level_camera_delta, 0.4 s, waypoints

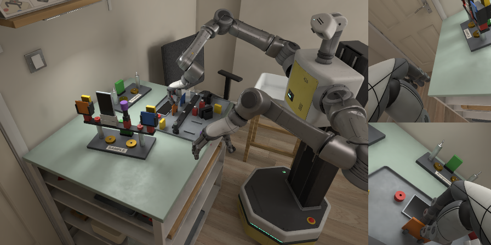R -50 794 1213, 0 100 0, -90 0 43, 1, tips 17 42 135, 26 58 136, 7 58 136, -11 43 71. L 103 639 674, 0 100 0, 99 0 12, 104, tips 9 10 133, 25 -112 135, 6 -113 135, -11 -113 131. Base. Camera 872, 0 61 79, 100 0 0

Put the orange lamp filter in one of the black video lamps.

R501495500500500500499t502519493i498492497m499492496r500500495 L500500500500500500500 B500500500
